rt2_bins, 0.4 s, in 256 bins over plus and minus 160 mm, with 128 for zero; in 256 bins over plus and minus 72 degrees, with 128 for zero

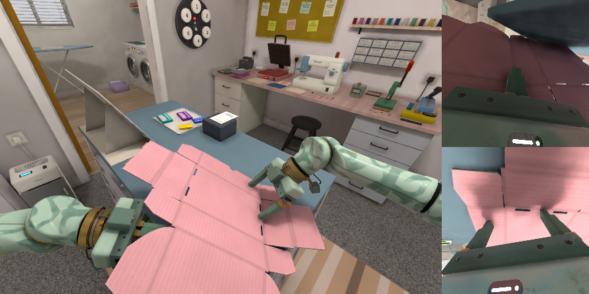R 540 -90 879, -2 62 -78, -99 -13 -8, 99. L 376 104 963, 3 -98 -22, 100 3 0, 0. Base. Head 0 35. Camera 175 24 1307, 83 -1 -56, 0 -100 2

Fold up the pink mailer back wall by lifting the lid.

0 130 129 152 122 122 129 26 103 179 122 146 128 128 255 128 128 128 128 128
